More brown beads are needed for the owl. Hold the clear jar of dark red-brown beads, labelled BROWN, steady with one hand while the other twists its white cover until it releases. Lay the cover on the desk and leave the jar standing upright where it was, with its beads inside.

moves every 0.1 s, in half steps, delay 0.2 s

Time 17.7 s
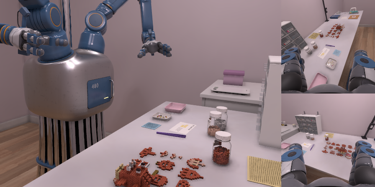C513 R432504432597517484482506402114t500428616i515570617m485570617e381418451 L517515547511536407401515494115t500572616i515429617m485429617e494421607

hold
R500506500 L500506500
R500520500e499520498 L500520500e502520499
R500534500e501536502 L500534500e498536501
R500542500e501542502 L500542500e498542501
R500540500e500540500 L500540500e500540500
R498532501e500534506 L500532500e496532500
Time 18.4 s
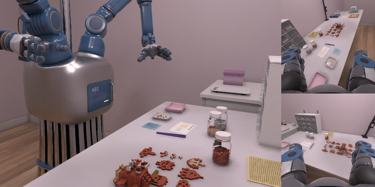C513 R432511432597517484482506402114t500428616i515570617m485570617e381425450 L517522547511536407401514494115t500572616i515429617m485429617e495428607

R498516501e500518506 L500516500e494516500
L498502501
hold
hold
hold
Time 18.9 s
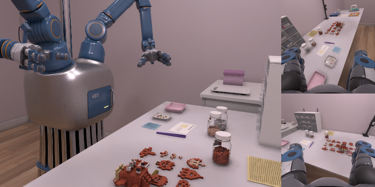C513 R432515433597517484482506402114t500428616i515570617m485570617e381429451 L517526547511536407401515494115t500572616i515429617m485429617e494432607

R511504500t500501500i500498500m500498500 L501500497501502497500t500499500i500502500m500502500
R522508500t500507500i500493500m500493500 L500500496504502494500t500493500i500507500m500507500
R532514498t500512500i500488500m500488500 L501498493505504491500t500488500i500512500m500512500
R540518496500502500500t500511500i500489500m500489500 L501498491506506489500t500488500i500511500m500511500
R552522495t500506500i500498500m500498500 L502498488508506484500t500489499i500511499m500511499
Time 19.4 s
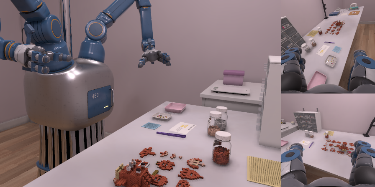C513 R436517432597517484482506402107t500434617i515564618m485564618e383431449 L518526546511537408402519496108t500566616i515436618m485436618e494431607

R561526496498502501500t500505501i500496501m500496501 L501498487509508481500t500489500i500511500m500511500
R571532494t500500499i500499499m500499499 L502498484511510480500t500489500i500511500m500511500
R582536494t500502499i500497499m500497499 L501500482512512478500t500488500i500512500m500512500
R590538493497502499500i500498499m500498499 L502498480515514474500t500489500i500511500m500511500
R596540492497504499500t500506501i500496501m500496501 L503496477516516472500t500496500i500504500m500504500
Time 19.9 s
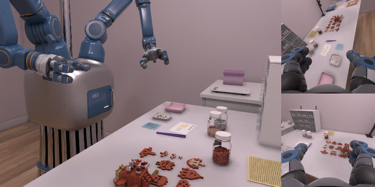C513 R454525431597517482481505402093t500441616i515557618m485557618e390440439 L518526542510544411407536507076t500550616i515452618m485452618e492429605

R599542493t500515501i500489501m500489501 L502496478516516472500i500501500m500501500
R599544493498502501500t500500499i500499500m500499500 L502498478516516472500t500498500i500502500m500502500
R598544491498504501500t500497499 L503498477516518472500t500490498i500508499m500508499
R598542491t500493499 L503498477514520472500t500498500i500502500m500502500
R598542491498502501500e562558483 L503498477514520472500t500496499i500504499m500504499
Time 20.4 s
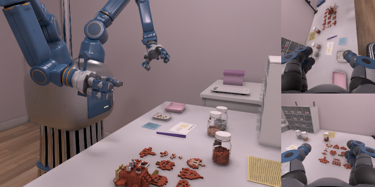C513 R482537429597516480479503402083t500447616i515553618m485553618e406456429 L519525536510555417423557528062t500543616i515458618m485458618e488425601

R598544491498504501500e564560488 L503496477517520473500t500502500i500499500m500499500
R598544490498504501500e565560495 L502496478517522473500
R598546490i500501500m500501500 L502498478515522474500
R592548487498502501500 L503498477516522476500
R588546487498504501500 L503496477516522476500
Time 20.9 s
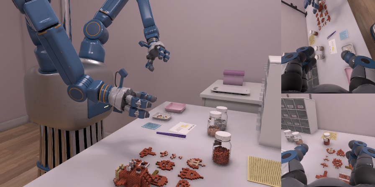C513 R507548426596516478477502403089t500443616i515555618m485555618e421469426 L520525530509564423445567549058t500541616i515460617m485460617e487423598

R579544487 L502496478514522477500
R569540489498502501500 L502496480513522479500
R558538489 L501498482512520482500
R551534487497502499500 L501498482511518485500
R541530489 L500498485510516487500
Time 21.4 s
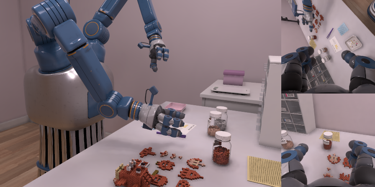C513 R531562423596516476475500403089t500443616i515555618m485555618e439487430 L521524523508573432475568569059t500542616i515460617m485460617e486422593

R533526491500502500500 L502498488508514488500
R525520492 L501500491507512491500
R517514495 L501500491505510491500
L499498492506508493500
L498498494505506496500
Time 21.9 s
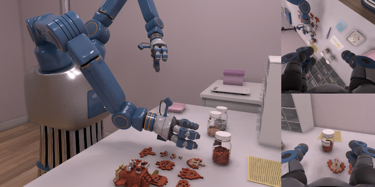C513 R539568421595515474474500403089t500443616i515555618m485555618e445495433 L521524520508577436490564576059t500542616i515460617m485460617e486421591

R499498498 L499498498501504497500
hold
hold
hold
hold
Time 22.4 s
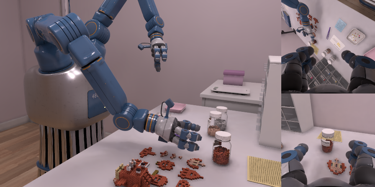C513 R540569421595515474474500403089t500443616i515555618m485555618e445496433 L521524519507578437496563578059t500542616i515460617m485460617e486421589

hold
R506504500t500505500i500496500m500496500 L501500497502502499500
R514510496e504516505 L501500491503506497500
R524518494t500505500i500496500m500496500e508530508 L501498487506508493500
R529522492t500505500i500496500m500496500 L502496484507512491500
R536522492t500505500i500496500m500496500 L502496480506514489500
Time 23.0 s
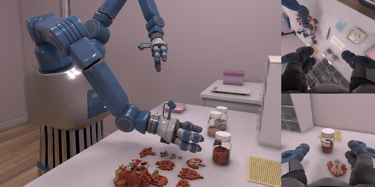C513 R543571420595515474474500403082t500447616i515552618m485552618e446500435 L521524517507579439500561579059t500542616i515460617m485460617e486421587

R539520490t500505500i500496500m500496500 L503498475508518488500
R537520491t500505500i500496500m500496500 L503498471512522486500
R533516491t500505500i500495500m500495500 L502496464513524484500
R529510492t500505500 L502496462513526484500
R524506494t500505500i500495500m500495500 L504496464513528484500
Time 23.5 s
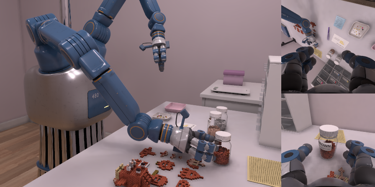C513 R553577418596515475474500403072t500453616i515548618m485548618e451508439 L522523510506583445520553582059t500542616i515460617m485460617e485420581

R518504497t500505500i500495500m500495500 L506496463513528484500
R512504497t500505500i500495500m500495500 L503496462513530484500
R506502498t500505500i500495500m500495500 L503496460514530486500
Rt500505500i500495500m500495500 L503496462514530486500
Rt500505500i500495500m500495500 L503498462514530486500
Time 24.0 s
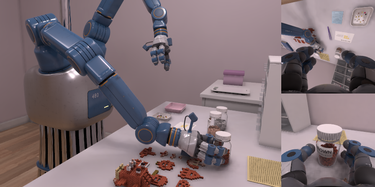C513 R558579416595515475474500403059t500460616i515542618m485542618e455514444 L523522500505589454550538578059t500542616i515460617m485460617e483420568

Rt500505500i500495500m500495500 L503500460514530488500
Rt500505500i500494500m500494500 L503500462512530488500
Rt500505500i500494500m500494500 L503500462512532488500e493516453
Rt500501500i500499500m500499500 L503502462513532490500
R498496501t500508497i500494498m500494498 L503504460513532490500
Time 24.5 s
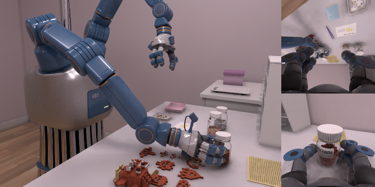C513 R558579416595515474474500403047t500466616i515535618m485535618e455514444 L525522488504594465577519561059t500542616i515460617m485460617e481424552

R496486502t500516493i500488495m500487495 L503506462511532491500
R493472505t500521490i500483494m500483494 L502508462512532493500
R485458515 L502510464512532493500
R475454528500498500500m500483494 L502512462512532493500
R460464549500492500500i500483494 L502516464512534493500
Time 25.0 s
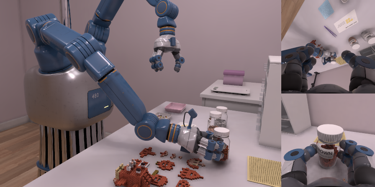C513 R557575417595516474474500403044t500468615i515534617m485534617e454510443 L526524478503597475592507539059t500542616i515460617m485460617e481429542

R449478569500486500500t500519492 L501518467513534495500
R444490580500484500500 L500522470511532495500
R443498582500482500500 L502526473511532495500
R443500582500482500500 L503530477512534497500
R443500582499484498500e482490488 L500530478512534497500
